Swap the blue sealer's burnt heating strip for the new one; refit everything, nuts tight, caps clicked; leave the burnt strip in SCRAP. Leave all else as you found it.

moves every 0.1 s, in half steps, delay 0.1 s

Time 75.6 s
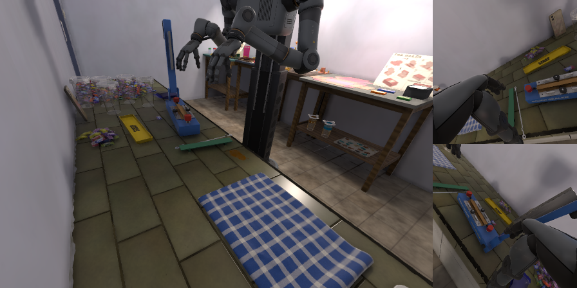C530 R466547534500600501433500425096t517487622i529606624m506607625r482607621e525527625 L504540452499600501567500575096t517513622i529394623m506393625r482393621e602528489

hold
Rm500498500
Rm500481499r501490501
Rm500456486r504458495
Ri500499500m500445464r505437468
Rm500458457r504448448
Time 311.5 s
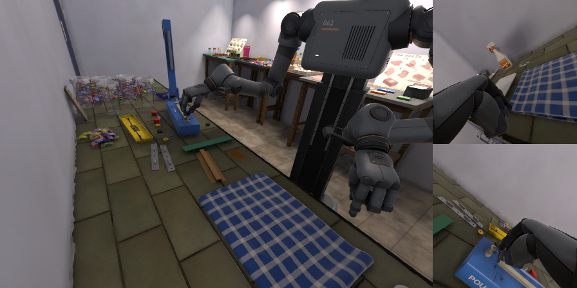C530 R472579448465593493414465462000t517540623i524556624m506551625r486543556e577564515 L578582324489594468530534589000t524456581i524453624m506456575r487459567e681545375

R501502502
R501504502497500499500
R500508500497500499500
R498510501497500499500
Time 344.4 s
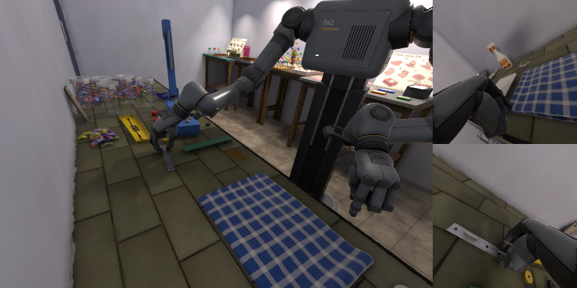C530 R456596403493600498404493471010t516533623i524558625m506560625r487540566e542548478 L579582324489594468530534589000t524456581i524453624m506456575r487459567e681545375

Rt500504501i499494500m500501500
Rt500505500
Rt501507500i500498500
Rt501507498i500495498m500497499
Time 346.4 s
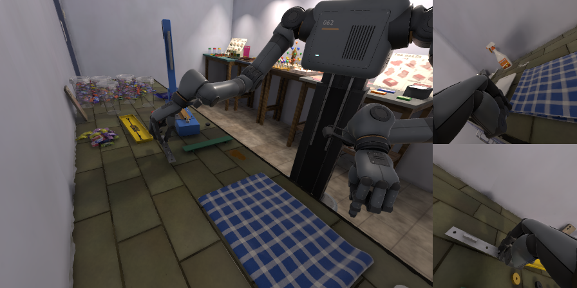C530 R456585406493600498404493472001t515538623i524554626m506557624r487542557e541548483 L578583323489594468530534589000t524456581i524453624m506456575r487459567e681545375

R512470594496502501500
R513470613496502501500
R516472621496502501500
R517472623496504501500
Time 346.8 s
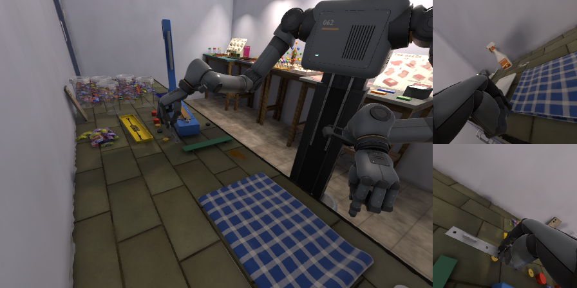C530 R459579429491599495404490473001t515538623i524554626m506557624r487542557e547554501 L578582324489594468531534589000t524456581i524453624m506456575r487459567e681545375

R515472625494504502500
R515472625
R515470625496502500500i499482492r500501499
R515472623496504500500e544492584
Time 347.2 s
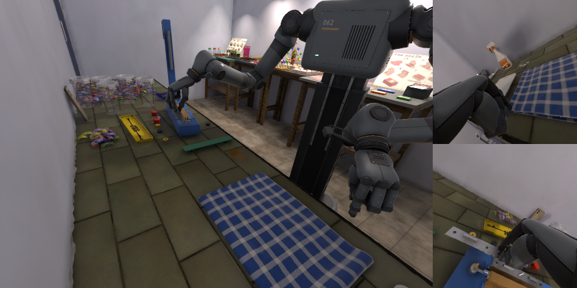C530 R462573455490599491404488475001t515538623i524554626m506557624r486542557e556556520 L578582324489594468530534589000t524456581i524453624m506456575r487459567e681545375

R515474619496504501500
R515482608496502501500
R511504586496502501500
R507526562
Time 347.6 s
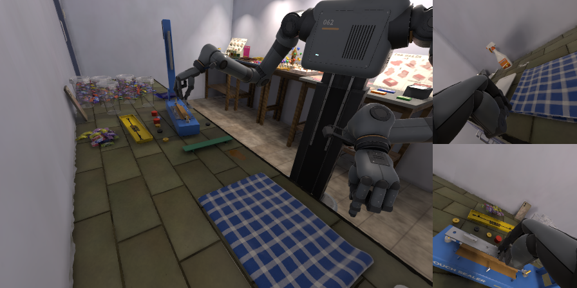C530 R465569476488599489404486477001t515538623i524554626m506557624r486543556e564554532 L578582324489594468530534589000t524456581i524453624m506456575r487459567e681545375

R504536533500502500500
R501536513
R501524502
hold
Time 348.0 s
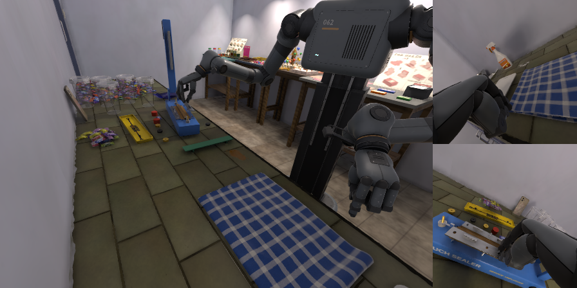C530 R466577482488599489403486478001t515538623i524554626m506557624r486543556e571554536 L578582324489594468530534589000t524456581i524453624m506456575r487459567e681545375

hold
hold
Rt507526488m500493497
hold
hold
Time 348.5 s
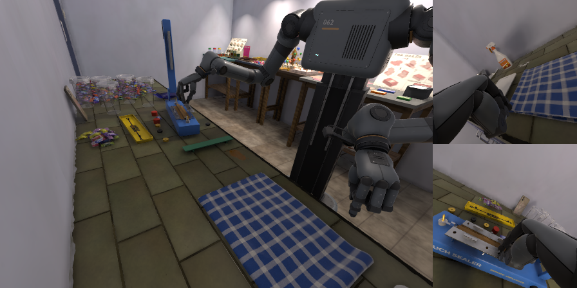C530 R466576482488599489403486478001t516538623i524554626m506557624r486543556e571555536 L578582324489594468530534589000t524456581i524453624m506456575r487459567e681545375

R501506502501500502500
R501512502503500503500
R501516502
R500514500
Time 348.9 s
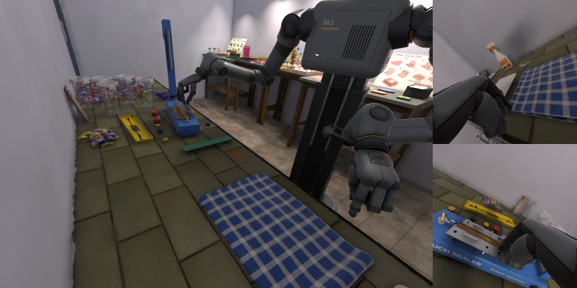C530 R466578482487599490404485478001t516538623i524554626m506557624r486543556e571555536 L578582324489594468530534589000t524456581i524453624m506456575r487459567e681545375

R500514500
R502514499
R502514499
R500514500500502500500
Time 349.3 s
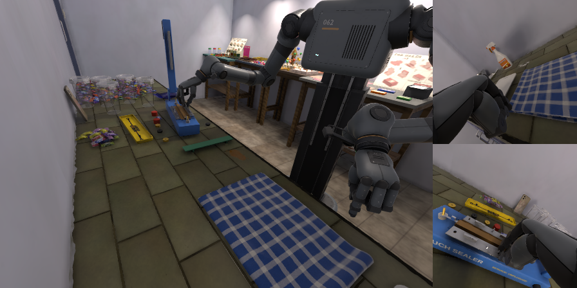C530 R466581482487599490404485478001t516538623i524554626m506557624r486543556e573555535 L578582324489594468530534589000t524456581i524453624m506456575r487459567e681545375

hold
hold
hold
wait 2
R500502500t503514496i499490497m500497499
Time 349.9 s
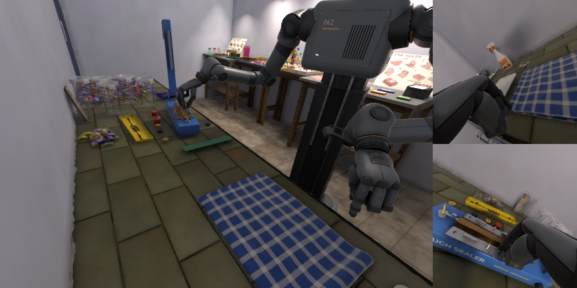C530 R466583482487599491403485479001t516538623i524554626m506557624r486543556e573556535 L578582324489594468530534589000t524456581i524453624m506456575r487459567e681545375

Rt501500500i500499500m500499500
Rt500499500i500501500m500501500
Rt500498500i500503500m500502500
Rt500498500i500503500
